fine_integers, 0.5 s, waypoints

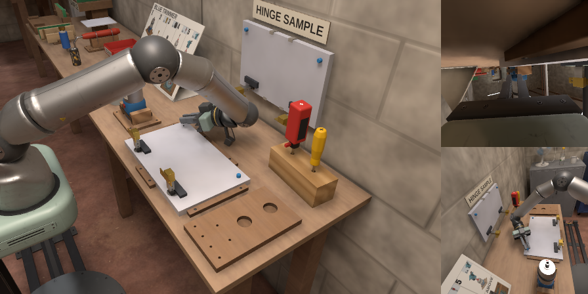R 537 75 48, -47 82 -33, -87 -50 0, 11. Camera 90 -778 624, 46 67 -58, 83 -56 1
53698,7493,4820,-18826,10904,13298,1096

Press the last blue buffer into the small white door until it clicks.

53694,7530,4524,-18854,10942,13280,0
